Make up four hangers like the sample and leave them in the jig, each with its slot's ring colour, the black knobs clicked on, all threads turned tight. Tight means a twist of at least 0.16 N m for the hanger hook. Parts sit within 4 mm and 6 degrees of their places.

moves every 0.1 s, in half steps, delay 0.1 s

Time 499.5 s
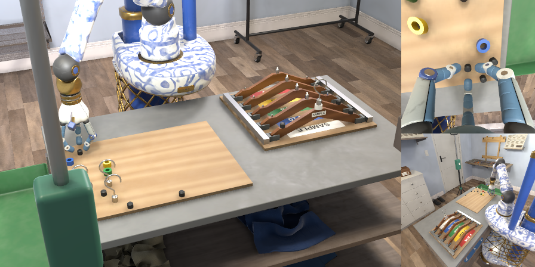C530 R399720610500600500407500537030t500477646i520511646m480511646e430598656

Rt500504500i496498500m504498500
R500502500i496498500m504498500
Rt500504500i496498500m504498500
Rt500504500i496498500m504497500
Ri496498500m504497500
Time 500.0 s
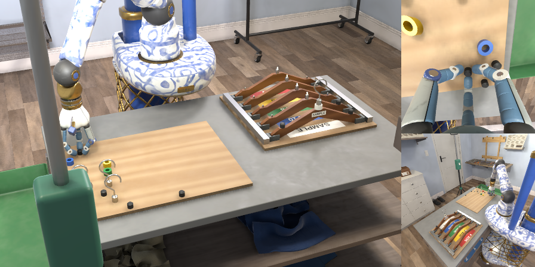C530 R399723610500600500407500538018t500482646i514508646m486508646e429600655

Rt500504501i496497500m504497500
R501496502500498500500t500501499i497498498m503498498
R511480504500496500500t500504498i493496496m507496496
R524464509500492500500t500508495i489494493m511494493
R547470517500482500500
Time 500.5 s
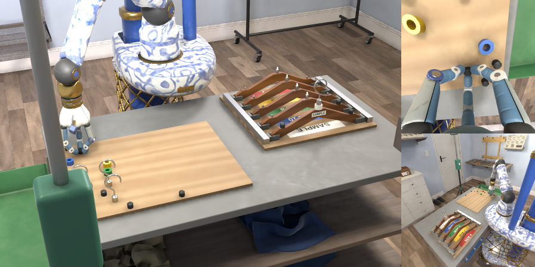C530 R400721610500600499407500536012t500484646i512507647m488506647e430598656

R571484526500472500500
R589492531501466502500i491495495
R594492534503464500500
R597494535502464499500m509494495
R597494535502462499500
